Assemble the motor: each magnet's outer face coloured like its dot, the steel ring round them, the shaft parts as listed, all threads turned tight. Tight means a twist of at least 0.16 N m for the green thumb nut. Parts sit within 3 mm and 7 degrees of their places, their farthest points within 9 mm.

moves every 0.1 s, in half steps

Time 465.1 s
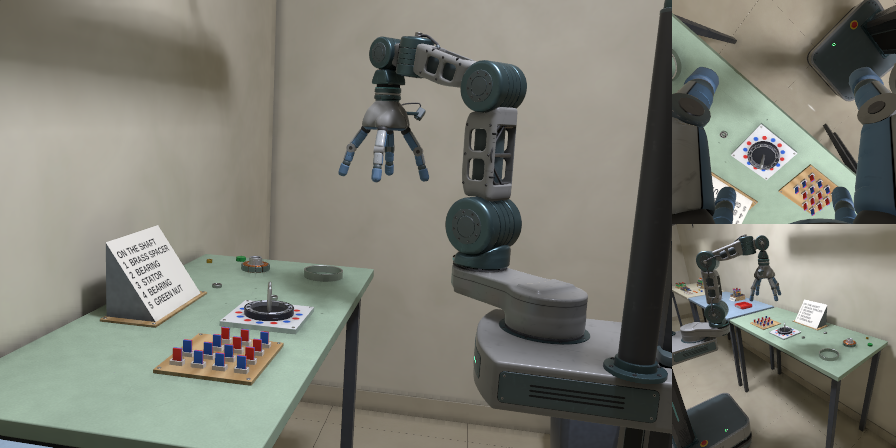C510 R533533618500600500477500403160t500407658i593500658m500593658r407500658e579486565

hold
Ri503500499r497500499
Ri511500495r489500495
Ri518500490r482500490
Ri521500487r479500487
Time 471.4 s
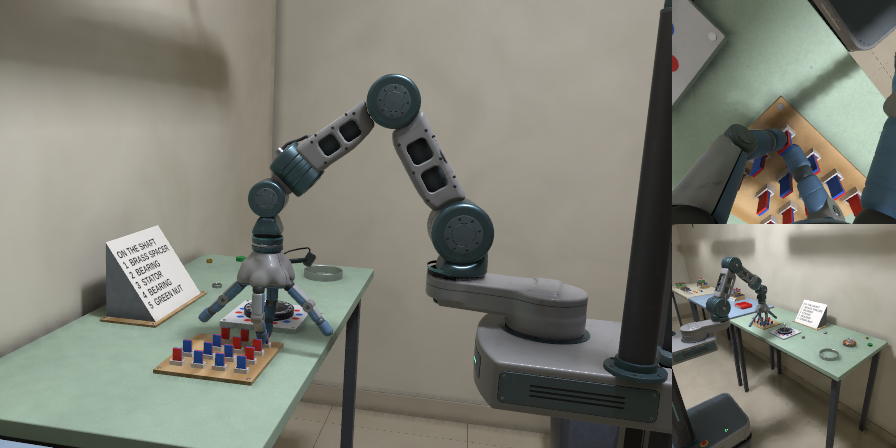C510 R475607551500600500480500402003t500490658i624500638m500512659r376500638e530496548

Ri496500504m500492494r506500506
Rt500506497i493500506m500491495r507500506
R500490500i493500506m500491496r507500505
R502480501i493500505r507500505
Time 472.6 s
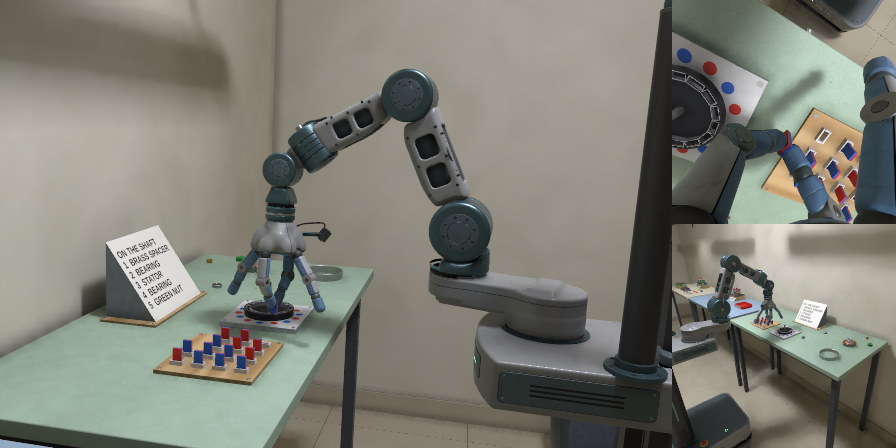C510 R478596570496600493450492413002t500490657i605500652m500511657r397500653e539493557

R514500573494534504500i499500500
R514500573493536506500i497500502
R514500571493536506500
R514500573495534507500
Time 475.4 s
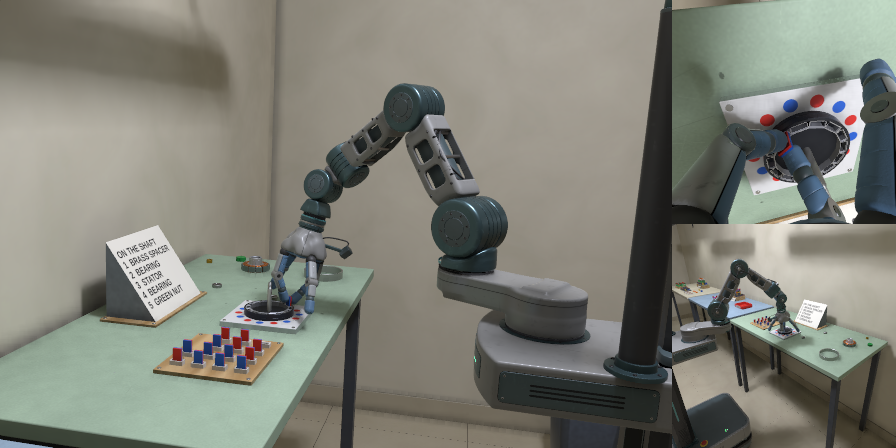C510 R483605607475596488415472456002t500491657i602500654m500511658r397500653e544498582

R498502499t500501500m500498499
Rt500499500m500501500
Rt500496499m500503499
Rt500495499m500504499
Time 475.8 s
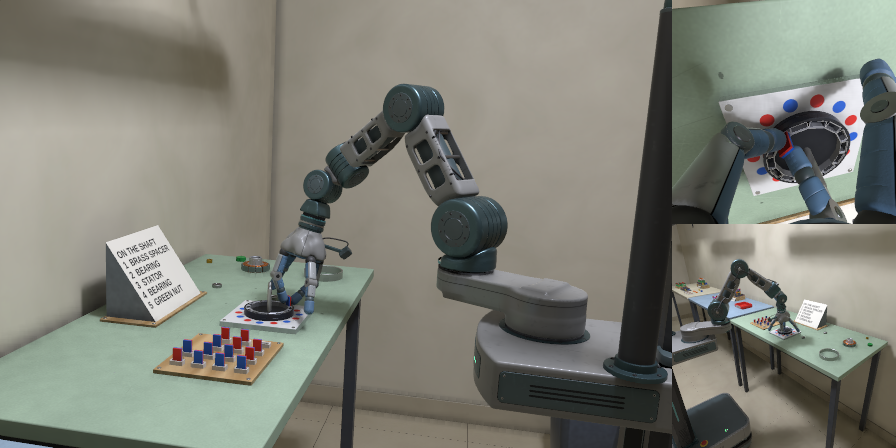C510 R483606607475596487415472456007t500488657i602500654m500514658r397500653e544498582

Rt500493500i511500493m500504499r490500494
Rt500496501i514500491m500502500r486500491
Ri514500490r484500489
Ri512500491r488500491
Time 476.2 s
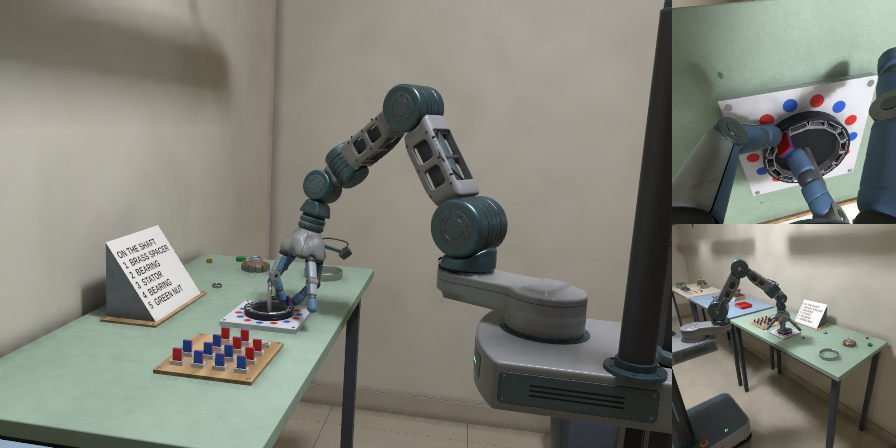C510 R483606607475596487415472456015t500483658i616500645m500517658r383500644e544498582

Ri509500493r492500493
R500496500
R500484500
R501466498500502500500i501500499
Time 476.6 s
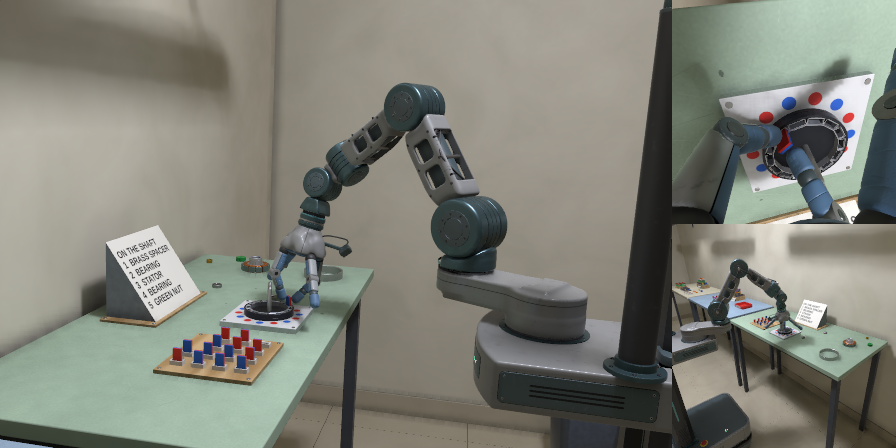C510 R483604607475596487415472456015t500483658i623500639m500517658r377500639e544497582

R500448496501512498500i501500499r499500499
R497438490501522498500
R494444482502530496500
R493456480500536494500
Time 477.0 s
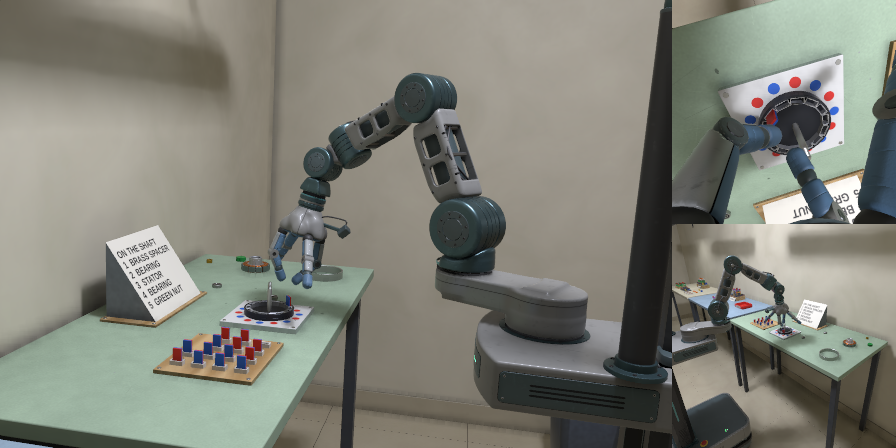C510 R483592605475597493408474471015t500483658i624500638m500517658r376500638e548493575

R490464477500538494500
R489470474500538496500
R489474468502538496500
R488478465500538494500
